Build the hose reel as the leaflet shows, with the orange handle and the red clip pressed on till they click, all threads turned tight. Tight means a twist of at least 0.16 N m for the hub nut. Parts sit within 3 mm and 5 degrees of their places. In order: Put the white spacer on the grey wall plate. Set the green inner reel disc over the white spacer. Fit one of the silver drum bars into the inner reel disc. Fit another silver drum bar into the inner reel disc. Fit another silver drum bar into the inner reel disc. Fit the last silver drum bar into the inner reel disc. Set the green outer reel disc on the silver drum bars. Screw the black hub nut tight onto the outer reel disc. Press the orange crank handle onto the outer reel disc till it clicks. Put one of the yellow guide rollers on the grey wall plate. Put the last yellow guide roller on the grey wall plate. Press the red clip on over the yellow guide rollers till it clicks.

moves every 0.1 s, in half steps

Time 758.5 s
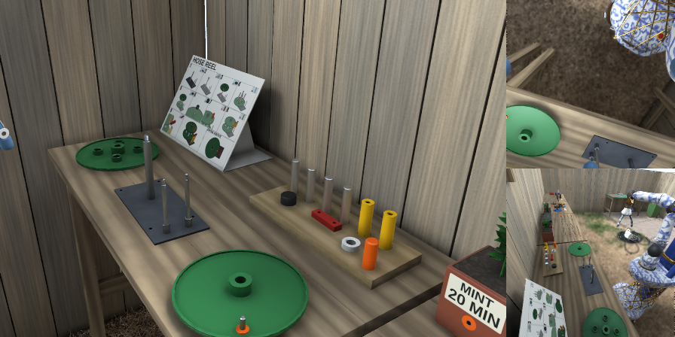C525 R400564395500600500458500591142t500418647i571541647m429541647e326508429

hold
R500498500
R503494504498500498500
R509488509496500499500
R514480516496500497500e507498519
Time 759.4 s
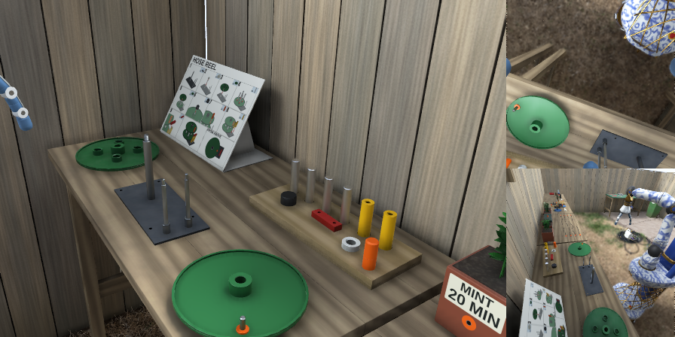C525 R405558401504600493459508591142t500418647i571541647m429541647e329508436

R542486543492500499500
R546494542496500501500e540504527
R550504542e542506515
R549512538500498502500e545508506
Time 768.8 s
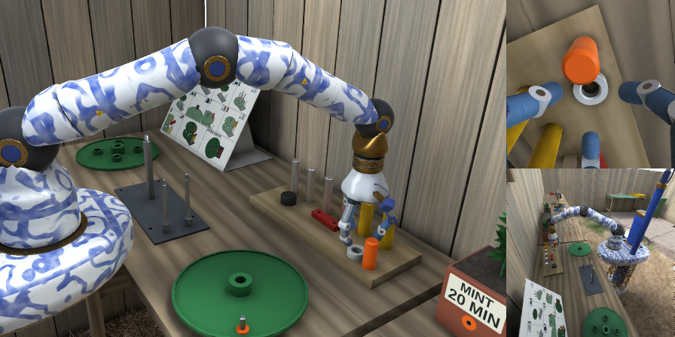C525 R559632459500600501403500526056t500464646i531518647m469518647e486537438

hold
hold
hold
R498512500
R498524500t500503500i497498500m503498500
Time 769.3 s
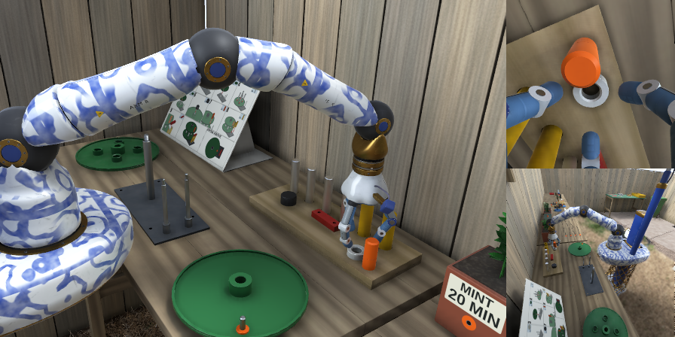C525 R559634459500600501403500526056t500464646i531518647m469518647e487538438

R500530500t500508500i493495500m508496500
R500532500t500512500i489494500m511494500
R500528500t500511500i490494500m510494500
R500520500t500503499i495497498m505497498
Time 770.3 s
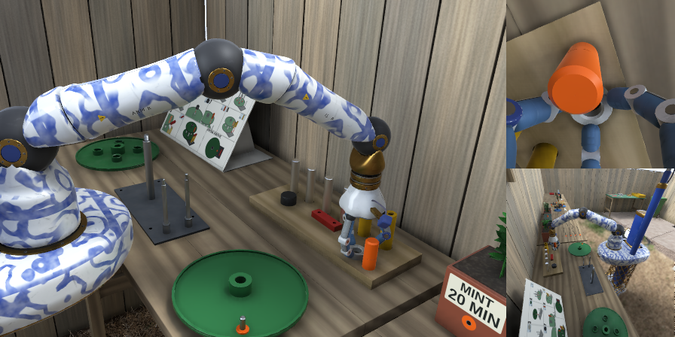C525 R559641459500600501404500526033t500475646i521512646m479512646e488542438

R494488503
R485468506
R462452519500504500500t500503500i495498499m505497499
R440444532500508500500t500502500i497499499m503499499
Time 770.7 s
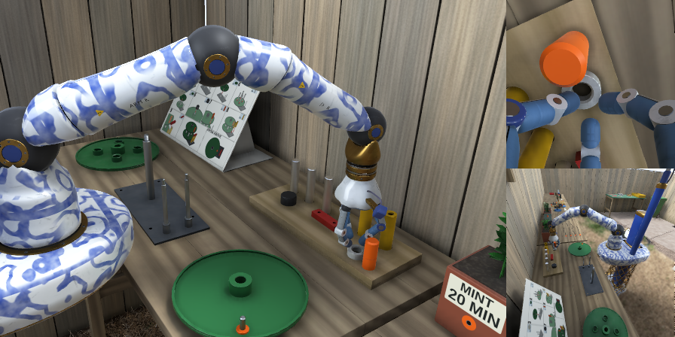C525 R555635461500600501404500527019t500481644i514508644m486508644e485534439

R425444540500508502500t500497502i504502503m496502503e451418523
R417450545500508502500t500501502i501500503m499501503e445424526
R412454548500508502500
R411456546500508502500t500504501i497498501m503498501
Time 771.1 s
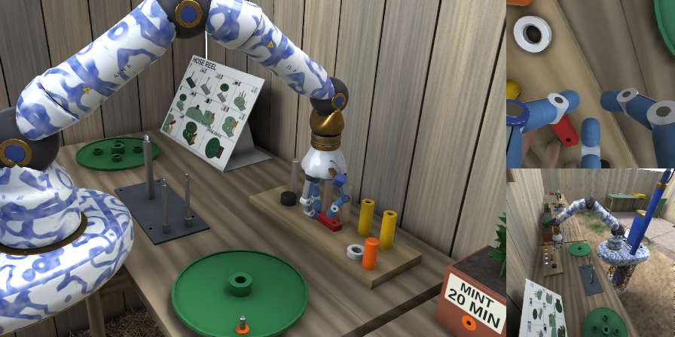C525 R540625470501600501406500533022t500480646i516509646m484509646e473517443

R411458546498508502500t500505500i496498500m504497500
R421464543498508502500t500505500i495497500m505497500
R457480524t500505500i495497500m505497500
Rt500505500i495497500m505497500
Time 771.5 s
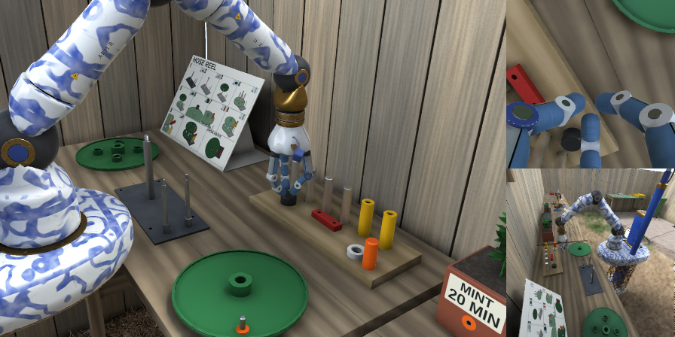C525 R522616479501600500408501538010t500487647i511506647m489506647e462507446

Rt500505500i495497500m505497500
R500500500500500500500t500505500i495497500m505497500
R500498500t500498500i503502500m497502500
R509494495t500491499i508505499m491505499
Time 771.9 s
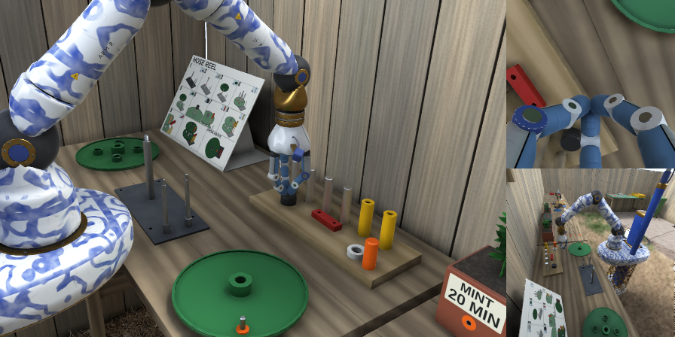C525 R522616479500600500408500538002t500491647i508504647m493504648e462507446

R522490487500498500500t500486499i513508499m487508499
R538496479500496500500t500483500i516509500m484509500
R549508473500494500500t500482500i517509500m484510500
R561518470500494500500t500486500i513507500m487508500
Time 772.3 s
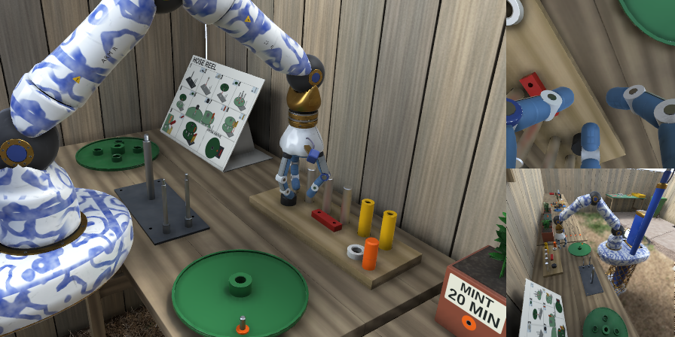C525 R529616475500600500407500536039t500472647i524514647m477513647e467510444

R568522465500494500500
R568526463500494500500m496502500
R566530465500494500500
R566534467500494498500
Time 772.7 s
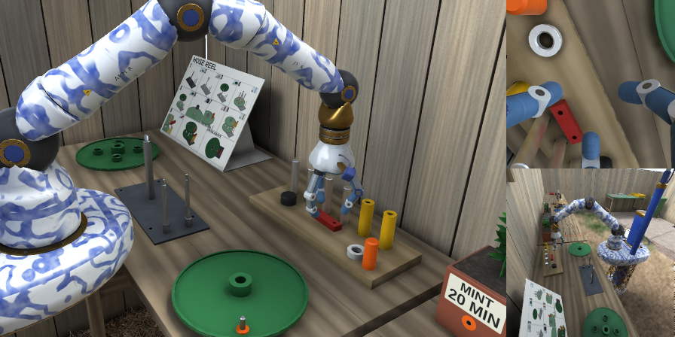C525 R543621468499600500405499532056t500464646i531518646m469518647e477522441

R564534467500494498500
R555534470500494498500
R545534476500494498500
R530528484
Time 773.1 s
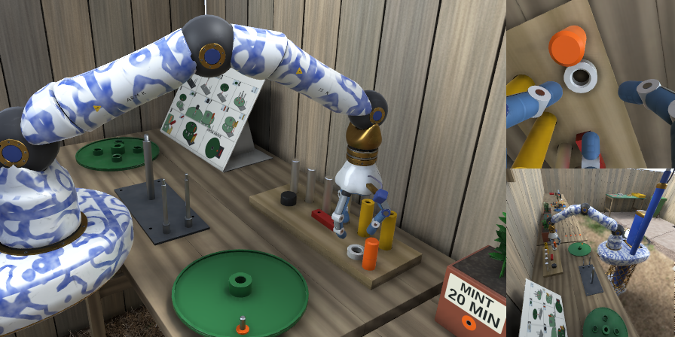C525 R557629460499600500404499527057t500463646i531518646m469518647e485535439

R517522492
R508512497
hold
R500500500
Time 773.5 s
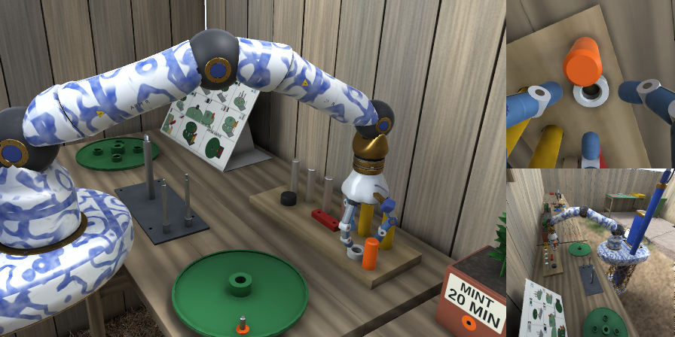C525 R559633459500600500404500526057t500463646i531518646m469518647e487538439

hold
R500502500
R500512500
R498524500502500502500
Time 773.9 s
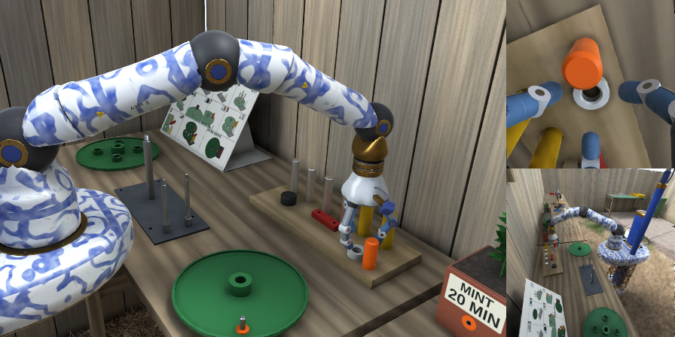C525 R559635459500600500404500526057t500463646i531518646m469518647e487539439

R498530500
R500530500t500502500i498499500m502499500
R500526500t500508500i493496500m507496500
R500520500t500511500i490494500m510494500
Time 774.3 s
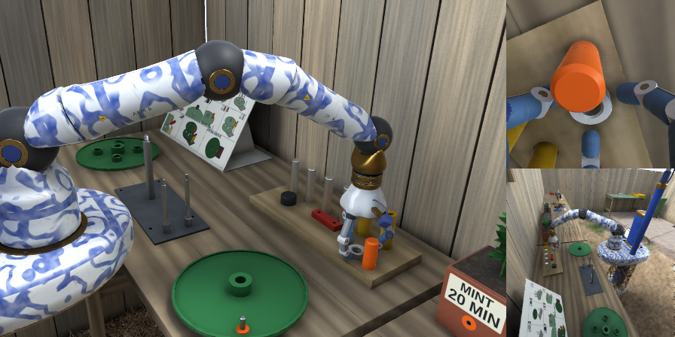C525 R559641459499600501404499526048t500468646i528516647m472516647e488543439

R500510500t500511500i490494500m510494500
R500502500t500502499i497498499m503498499
Rt500505498i493496497m507496497
Rt500509497i489494495m511494495
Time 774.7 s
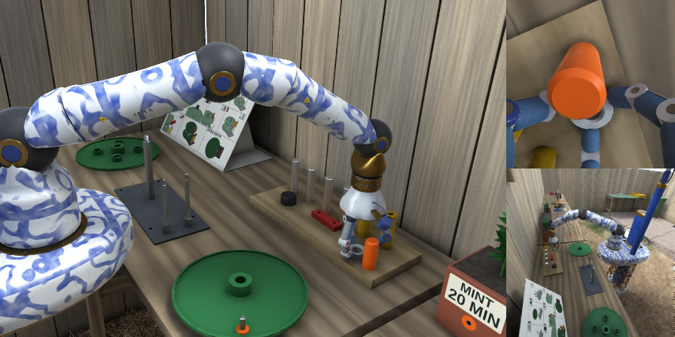C525 R559642459499600501404499526035t500474646i522512646m478512646e489543439

Rt500510497i488494495m512493495
hold
Rt500508497
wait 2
R496480503
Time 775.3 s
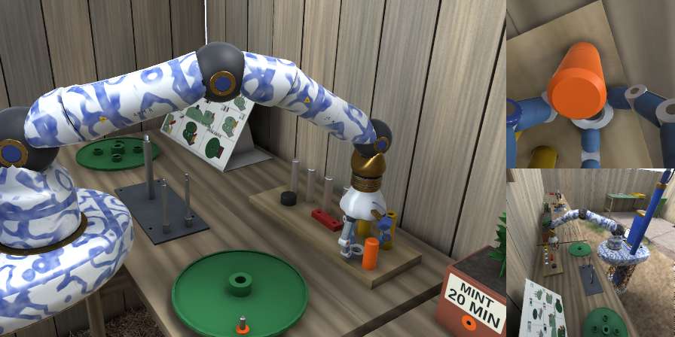C525 R559641459499600501404499526034t500475646i522512646m478512646e489543439

R487460506
R462450519500502500500
R440444532500506500500
R423444541500508500500
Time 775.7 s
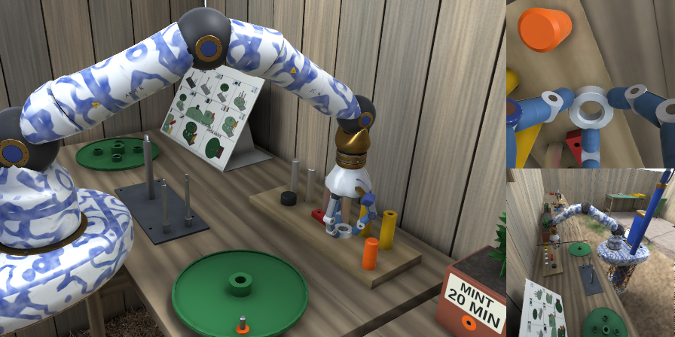C525 R549630464500600501404500529034t500475646i522512646m478512646e483530440

R415450544500508502500
R413454546500508502500
R411456546500508502500
R409458546500508502500e439442524
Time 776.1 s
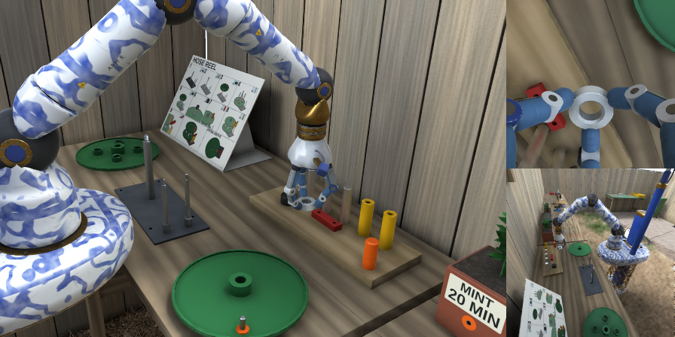C525 R530620475500600501406500535034t500475646i522512646m478512646e470514443

R412460548500510502500
R410462548498510502500
R410464548498508502500
R410464548500508502500
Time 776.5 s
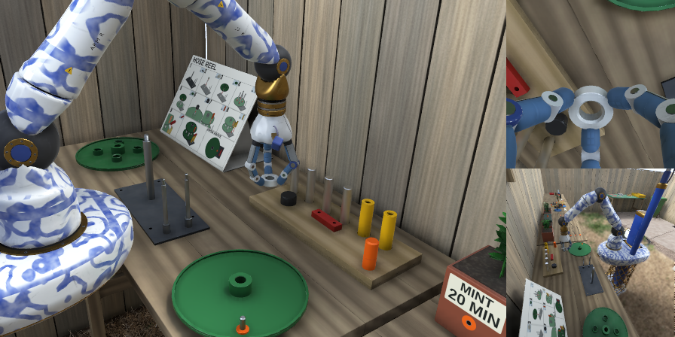C525 R510611485500600501409500542034t500475646i522512646m478512646e456503447

R408464549500508502500i489493496
R408466549500508502500
R410468550500508502500
R410470548500510502500
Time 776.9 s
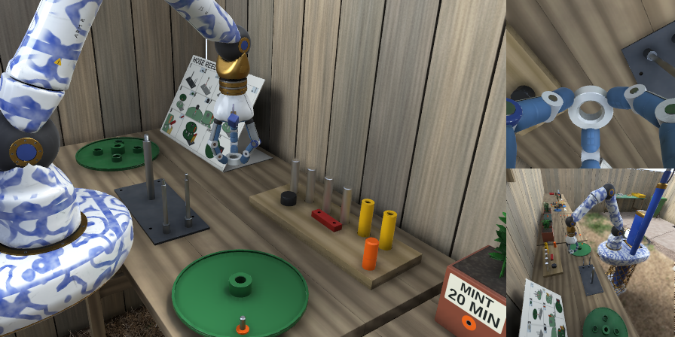C525 R490604496500600501412500548034t500475646i522512646m478512646e442496448

R408470549500510502500
R408472549500508502500
R408474549500508502500
R408476551500508502500
